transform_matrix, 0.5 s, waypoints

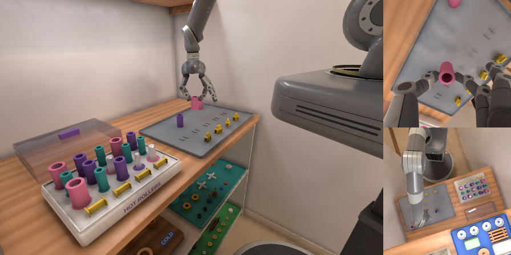R 675 47 138, -2 -3 -100, -57 -82 3, 32, tips 0 -29 176, 30 97 175, 0 26 178, -30 99 175. Base. Camera -97 494 392, 79 -44 -43, -49 -87 -2
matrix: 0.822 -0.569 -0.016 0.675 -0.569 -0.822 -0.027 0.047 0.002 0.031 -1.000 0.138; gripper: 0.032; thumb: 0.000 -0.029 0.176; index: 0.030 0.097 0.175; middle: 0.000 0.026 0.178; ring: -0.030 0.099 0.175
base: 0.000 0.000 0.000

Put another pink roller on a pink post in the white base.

matrix: 0.837 -0.547 -0.024 0.610 -0.547 -0.836 -0.029 0.158 -0.004 0.037 -0.999 0.154; gripper: 0.017; thumb: 0.000 -0.016 0.171; index: 0.030 0.095 0.176; middle: 0.000 0.007 0.171
base: 0.000 0.000 0.001
